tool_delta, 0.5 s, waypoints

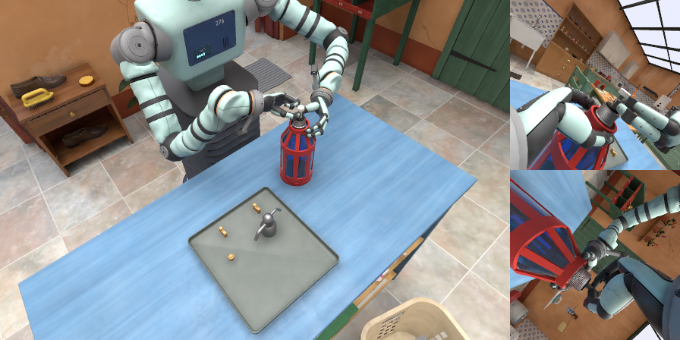R 93 557 637, 90 21 -39, 38 9 92, 0, tips 15 30 90, 16 45 92, 6 38 53. L 91 602 642, -84 9 -54, -54 0 84, 50, tips 13 -10 104, 18 -71 105, 4 -75 105. Base. Camera 812, -4 78 63, 100 6 0

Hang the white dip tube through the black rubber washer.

R500500500500500500574t498462514i501542513m498542553 L500500500500500500485t505458485i500529494m500517497 B500500500
